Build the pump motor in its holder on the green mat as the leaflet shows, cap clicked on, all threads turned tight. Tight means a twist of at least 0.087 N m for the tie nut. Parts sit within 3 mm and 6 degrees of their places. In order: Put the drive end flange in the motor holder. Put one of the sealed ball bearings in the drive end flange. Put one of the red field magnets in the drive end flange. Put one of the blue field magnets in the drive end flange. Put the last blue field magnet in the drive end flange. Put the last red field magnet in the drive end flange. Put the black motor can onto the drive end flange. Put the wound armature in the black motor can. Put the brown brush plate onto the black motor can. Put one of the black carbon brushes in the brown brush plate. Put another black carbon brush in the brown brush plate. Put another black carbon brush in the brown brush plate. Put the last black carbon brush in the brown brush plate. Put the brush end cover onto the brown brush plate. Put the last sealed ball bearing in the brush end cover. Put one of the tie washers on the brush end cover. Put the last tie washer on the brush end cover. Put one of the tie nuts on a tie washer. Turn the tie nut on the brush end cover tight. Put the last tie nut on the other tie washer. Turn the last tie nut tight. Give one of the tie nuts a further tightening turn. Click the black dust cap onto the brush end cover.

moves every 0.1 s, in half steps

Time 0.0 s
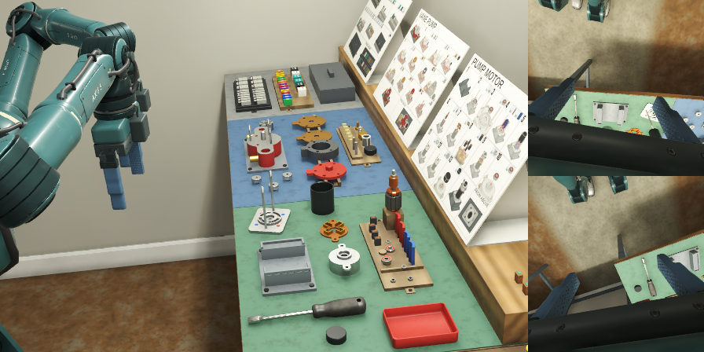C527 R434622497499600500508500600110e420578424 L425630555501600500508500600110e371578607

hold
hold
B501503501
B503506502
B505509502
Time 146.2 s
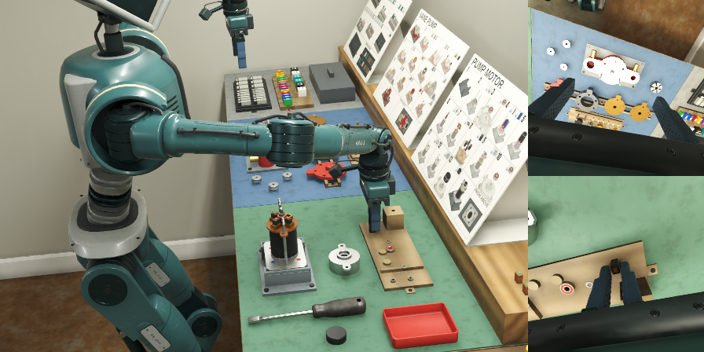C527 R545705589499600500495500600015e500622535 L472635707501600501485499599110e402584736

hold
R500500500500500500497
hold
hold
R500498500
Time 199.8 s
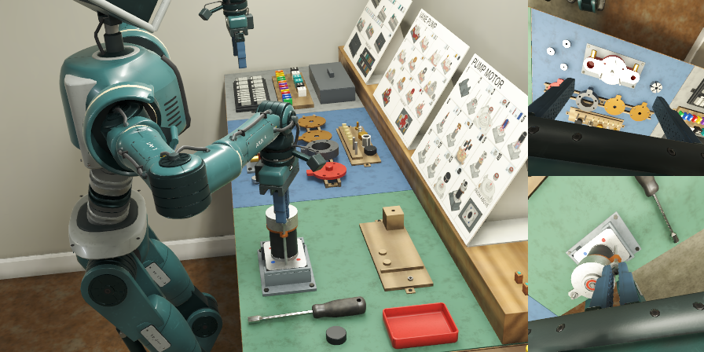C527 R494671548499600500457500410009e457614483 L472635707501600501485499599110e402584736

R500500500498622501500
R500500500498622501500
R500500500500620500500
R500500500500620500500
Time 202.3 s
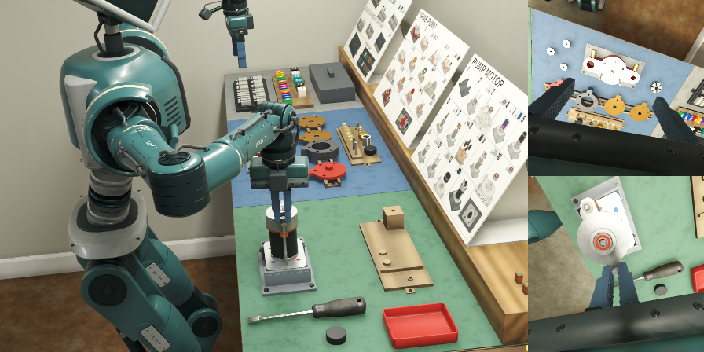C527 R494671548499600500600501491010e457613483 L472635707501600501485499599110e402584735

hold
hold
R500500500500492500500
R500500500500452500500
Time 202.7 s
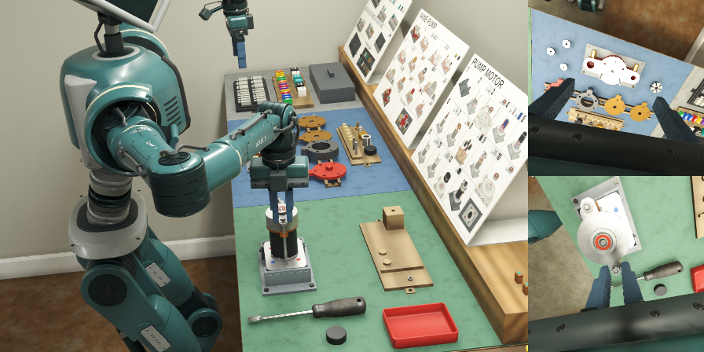C527 R494671548499600500600501493016e457613483 L472635707501600501485499599110e402584735

R500500500500408500500e500494500
R500500500500384500500
R500500500500380500500
R500500500500378500500
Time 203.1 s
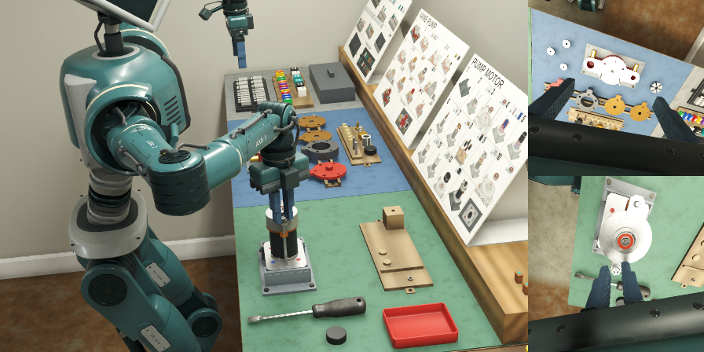C527 R494671548499600500578501562016e457613483 L472635707501600501485499599110e402584736

R500500500500378500500
R500500500500380500500e500498500
R500500500500380500500
R500500500500378500500
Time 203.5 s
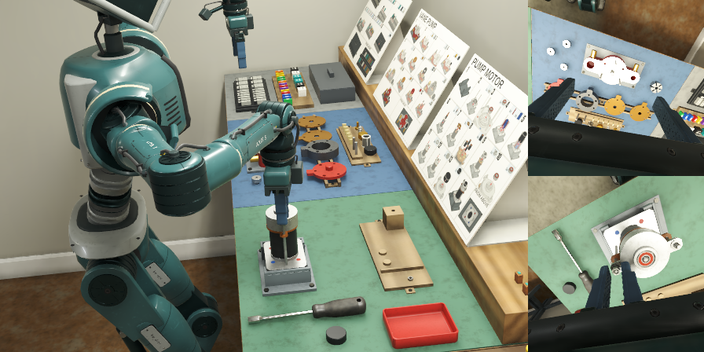C527 R494671548499600500503500600016e457613483 L472635707501600501485500599110e402584736

R500500500500378500500
R500500500500380500500e501496502
R500500500500380500500
R500500500500378500500
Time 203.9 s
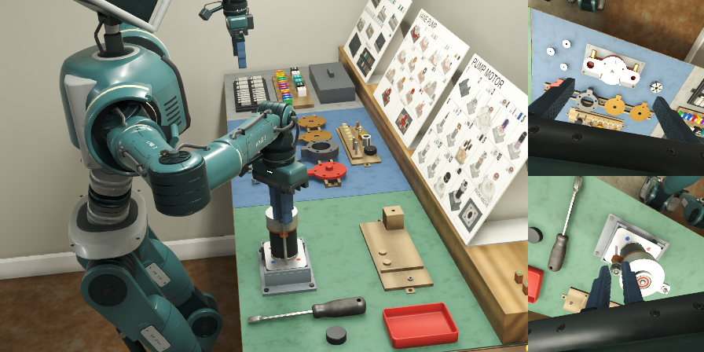C527 R494671548499600500425500566016e457613483 L472635707501600501485499599110e402584735

R500500500501378502500
R500500500500380500500
R500500500500380500500e500498500
R500500500500378500500
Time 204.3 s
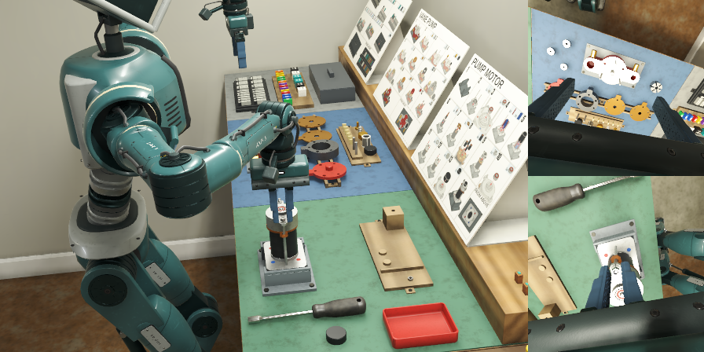C527 R494671548499600500401499485016e457613483 L472635707501600501485499599110e402584735

R500500500500378500500
R500500500500380500500
R500500500500380500500e501496502
R500500500500378500500
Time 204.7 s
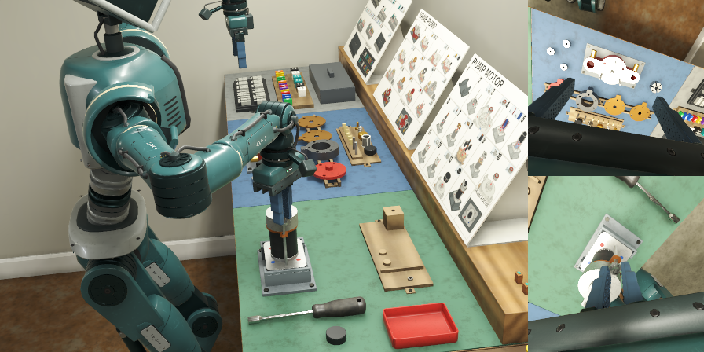C527 R494671548499600499448499415016e457613483 L472635707501600501485499599110e402584736

R500500500500378500500
R500500500501380502500
R500500500501388502494
R500500500500428500500
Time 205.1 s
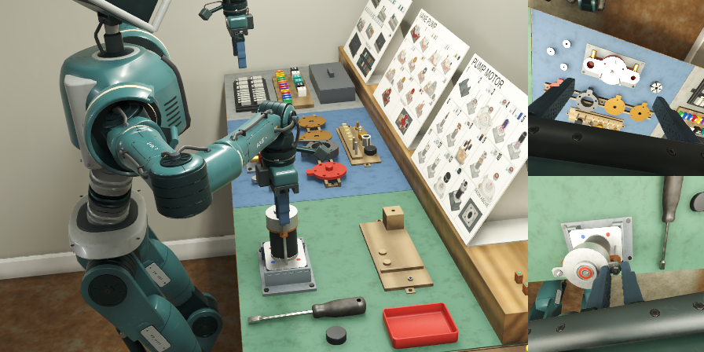C527 R494671548498600499530500405012e457614483 L472635707501600501485499599110e402584735

R500500500500470500496
hold
R500500500500508500497e497494497
R500500500500550500497e497490499
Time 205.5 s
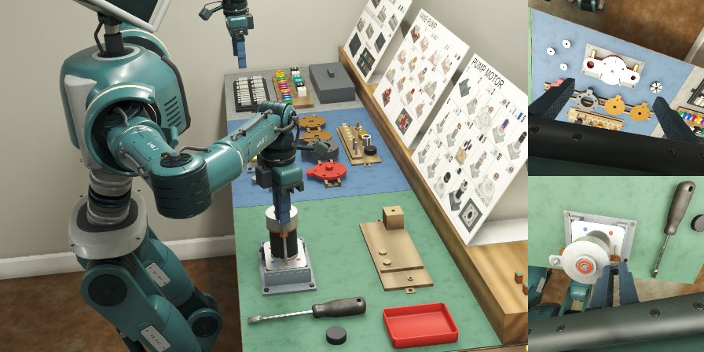C527 R494671548499600499541500409009e457613483 L472635707501600501485499599110e402584735

R500500500500594500497
R500500500500616500500
R500500500499620498500
R500500500499622498500
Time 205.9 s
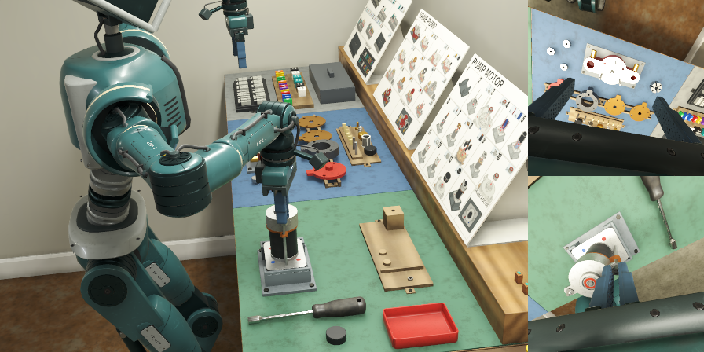C527 R494671548499600500468499405009e457613483 L472635707501600501485499599110e402584735

R500500500500622500500
R500500500500622500500e501492502
R500500500500620500500
R500500500500620500500
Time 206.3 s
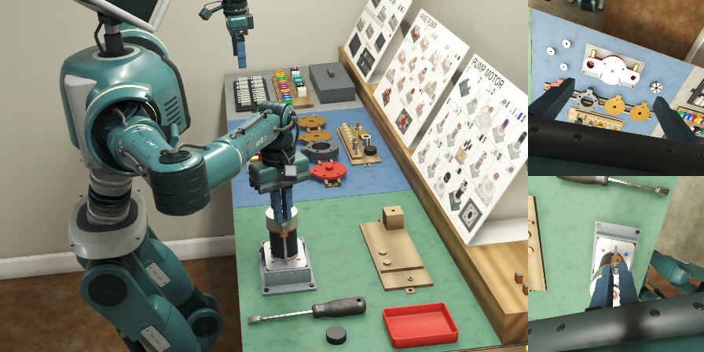C527 R494671548499600500407499464009e457613483 L472635707501600501485499599110e402584735

R500500500500620500500
R500500500500622500500
R500500500500622500500
R500500500500622500500e501494502
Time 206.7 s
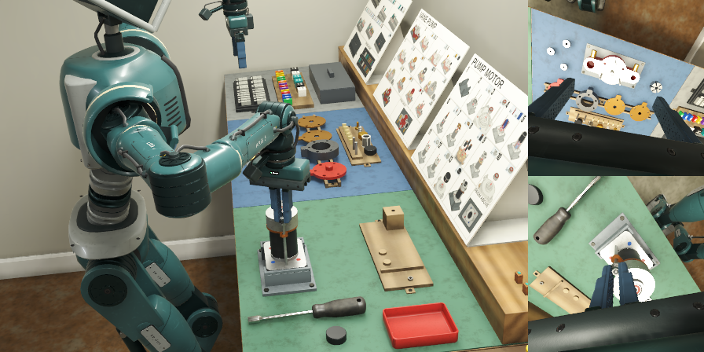C527 R494671548499600500413499549009e457613483 L472635707501600501485499599110e402584735

R500500500500620500500
R500500500500620500500
R500500500500620500500
R500500500500622500500
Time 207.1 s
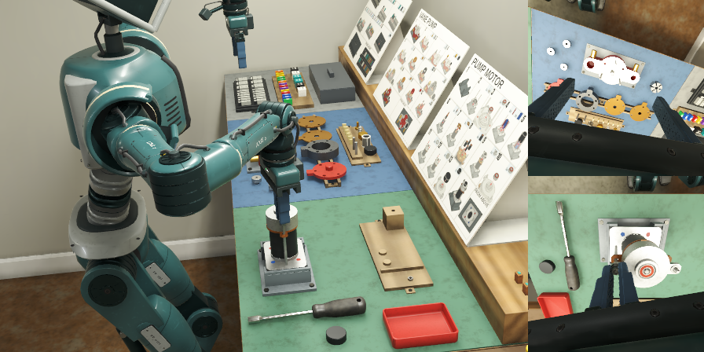C527 R494671548499600500481500598009e457613483 L472635707501600501485499599110e402584735

R500500500500622500500
R500500500500622500500e501492502
R500500500500620500500
R500500500500620500500
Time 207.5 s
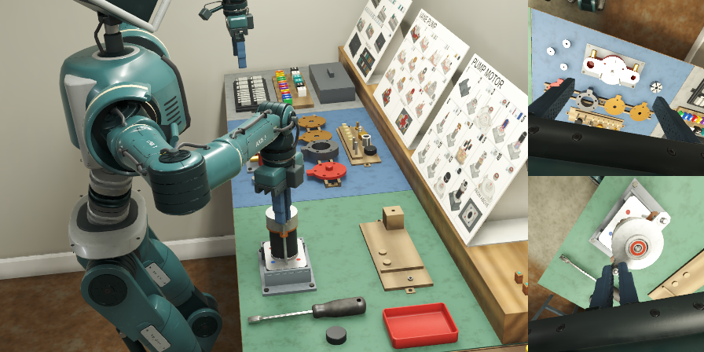C527 R494671548499600500563501578009e457612483 L472635707501600501485499599110e402584736

R500500500500622500500
R500500500500622500500
R500500500500612500507
R500500500500572500500
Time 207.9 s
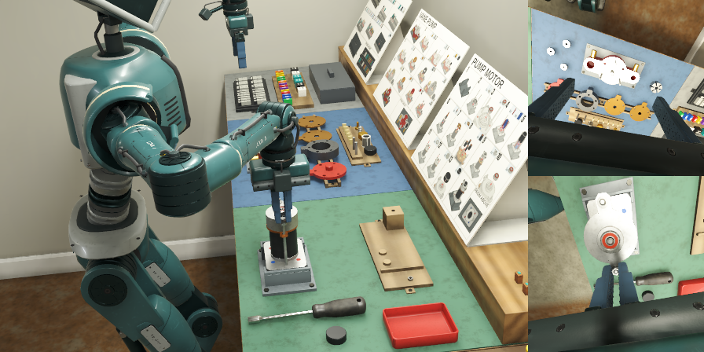C527 R494671548499600500600501503010e457613483 L472635707501600501485499599110e402584736

R500500500500528500500
hold
R500500500500492500500
R500500500500452500500e501492502
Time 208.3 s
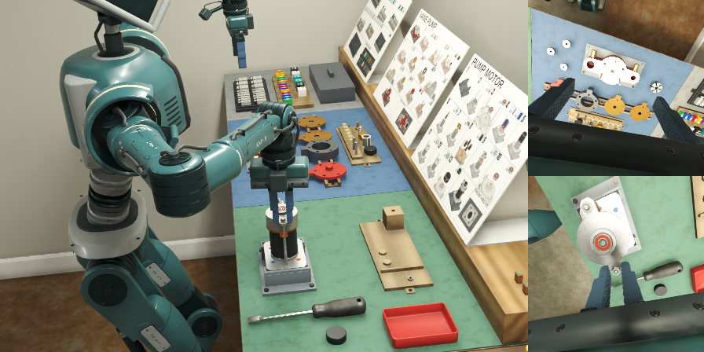C527 R494671548499600500600501493016e457613483 L472635707501600501485499599110e402584736

R500500500500408500500
R500500500500384500500
R500500500500378500500
R500500500500378500500
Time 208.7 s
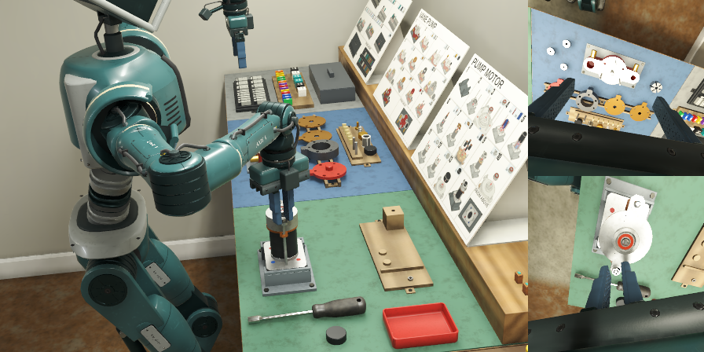C527 R494671548499600500578501563016e457613483 L472635707501600501485499599110e402584736

R500500500500380500500e501496502
R500500500500380500500
R500498500500378500500
R498500501501378502500
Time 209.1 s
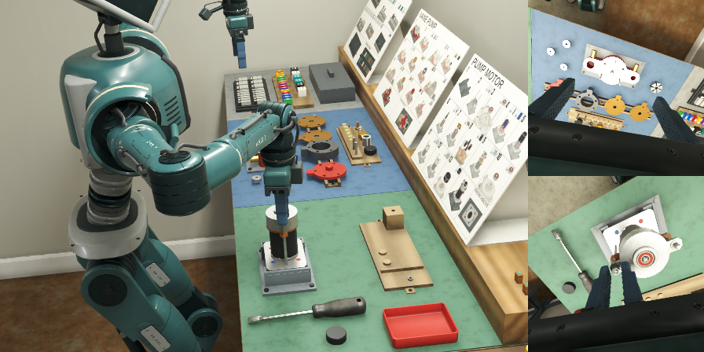C527 R494671548499600500502500600016e457613483 L472635707501600501485500599110e402584736

R500500500500380500500
R500500500500380500500e500496500
R500500500500378500500
R500500500500378500500
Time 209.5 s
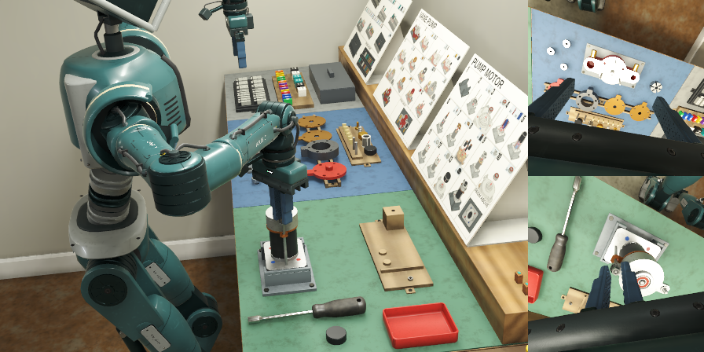C527 R494671548499600500425499566016e457613483 L472635707501600501485499599110e402584736

R500500500500380500500
R500500500500380500500
R500500500500378500500e501494502
R500500500500378500500
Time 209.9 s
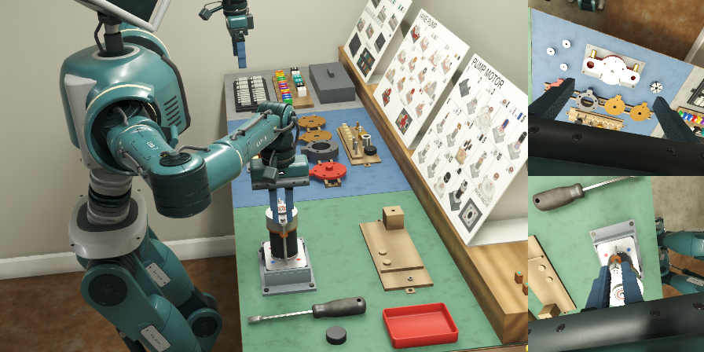C527 R494671548499600500401499485016e457613483 L472635707501600501485499599110e402584736

R500498500500380500500
R500500500500380500500
R500500500500378500500
R500500500500378500500
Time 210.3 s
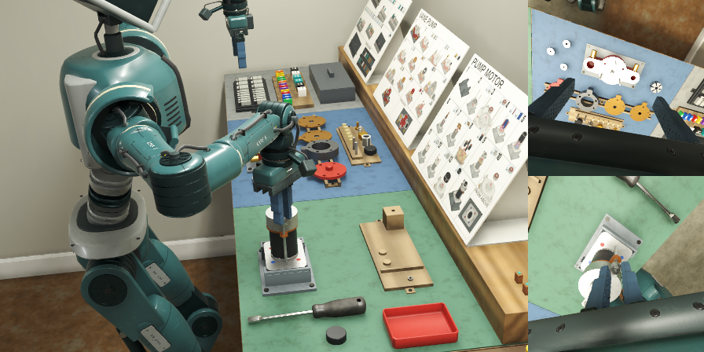C527 R494671548499600500448499414016e457613483 L472635707501600501485499599110e402584736

R500500500500380500500e501496502
R500500500500380500500
R500500500500386500494
R500500500501428502500
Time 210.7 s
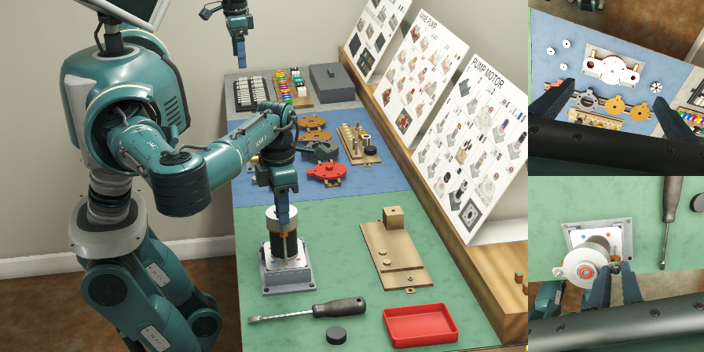C527 R494671548499600499530500405011e457613483 L472635707501600501485499599110e402584736

R500500500501472502496
hold
hold
hold
